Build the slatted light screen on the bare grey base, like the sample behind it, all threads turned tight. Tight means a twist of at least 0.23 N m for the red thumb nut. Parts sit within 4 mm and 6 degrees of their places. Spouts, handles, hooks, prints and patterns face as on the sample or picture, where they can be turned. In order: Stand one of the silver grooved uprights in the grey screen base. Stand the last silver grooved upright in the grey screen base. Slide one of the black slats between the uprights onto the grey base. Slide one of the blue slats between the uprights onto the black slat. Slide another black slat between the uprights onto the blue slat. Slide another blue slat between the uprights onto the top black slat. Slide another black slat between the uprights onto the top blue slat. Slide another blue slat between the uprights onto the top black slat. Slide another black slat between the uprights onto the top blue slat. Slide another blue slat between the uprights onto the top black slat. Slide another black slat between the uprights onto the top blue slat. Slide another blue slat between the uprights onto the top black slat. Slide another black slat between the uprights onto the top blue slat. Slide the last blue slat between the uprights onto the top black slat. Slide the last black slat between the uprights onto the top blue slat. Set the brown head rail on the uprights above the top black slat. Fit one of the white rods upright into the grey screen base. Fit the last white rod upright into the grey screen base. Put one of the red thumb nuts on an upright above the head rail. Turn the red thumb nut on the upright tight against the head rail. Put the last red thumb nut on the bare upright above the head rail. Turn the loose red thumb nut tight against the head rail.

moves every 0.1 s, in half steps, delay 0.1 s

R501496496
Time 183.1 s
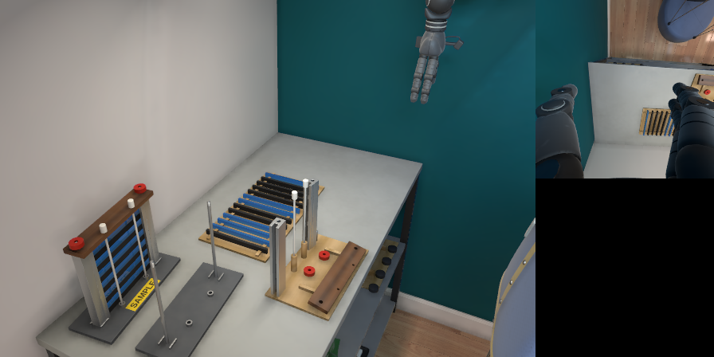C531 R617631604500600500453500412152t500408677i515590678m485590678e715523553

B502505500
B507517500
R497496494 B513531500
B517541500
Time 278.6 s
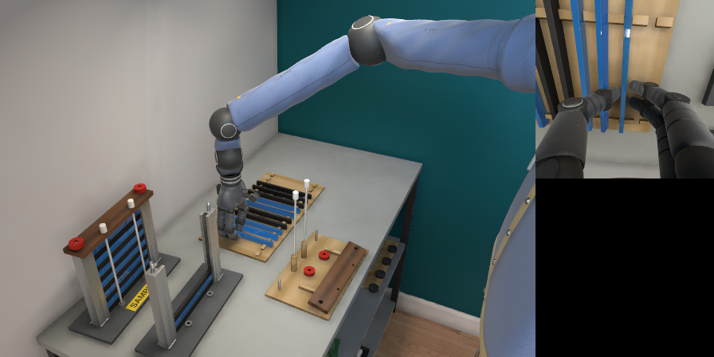C531 R466718536501600503453503412014t500481678i515516678m485517678e558578544

Rt500502499i500496500m500495500
Rt500504498i500498499m500497499
Rt500511495i500494497m500493496
Rt500517492i500490495m500489494
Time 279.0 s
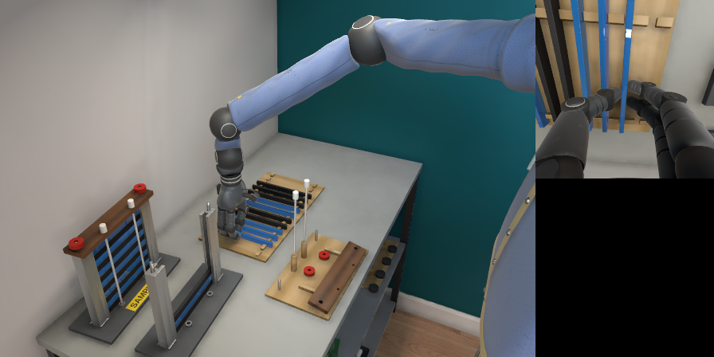C531 R466718536501600503453503412006t500484677i515513678m485512679e558578544

Rt500518492i500488495m500487494
hold
hold
hold
R499482496e491490498
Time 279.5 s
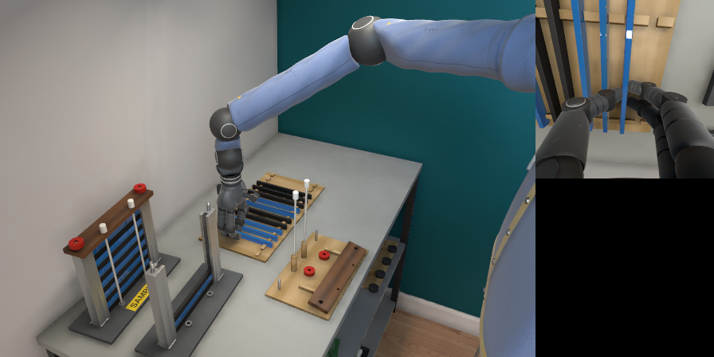C531 R466718536501600503453503412003t500487676i515512677m485512677e558578544

R499464496
R499438494500498500500
R500420488500492498500
R490402469500474498500
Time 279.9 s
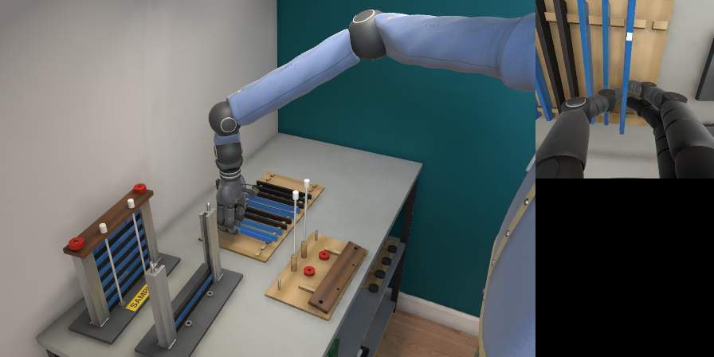C531 R465711535501600503454503411003t500487676i515512677m485512677e559573545

R480396447500456500500e480434494
R475396436500446500500
R475394432500442498500
R477398431497442496500
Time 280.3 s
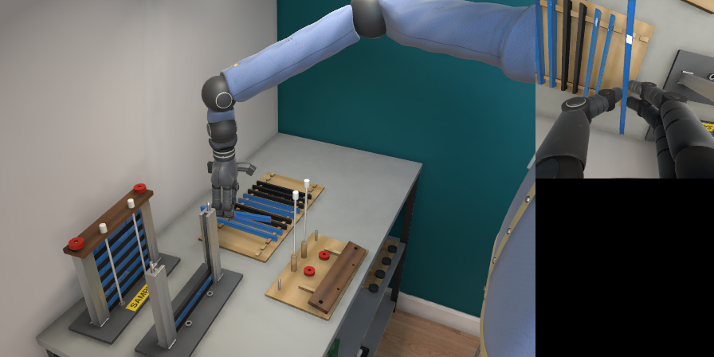C531 R461690527500600503480503402003t500487676i515512677m485512677e558559545

R475398432498442498500
R475400432498442498500e471434475
R472400428498440498500
R472408420500442498500
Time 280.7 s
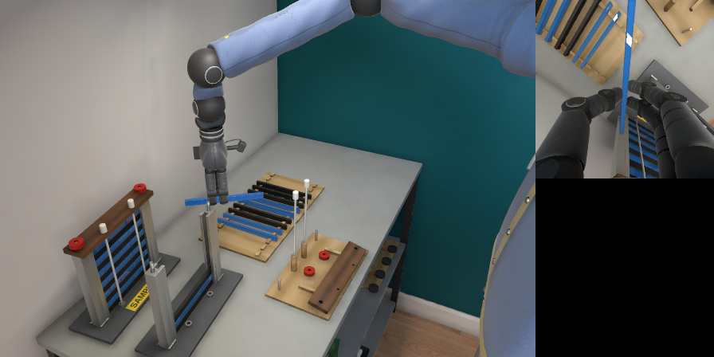C531 R456669512499600502523502403003t500487676i515512677m485512677e553545541

R472418410500444498500
R472436399498446498500
R469448394498448498500e445462449
R472464385500450498500e438468441
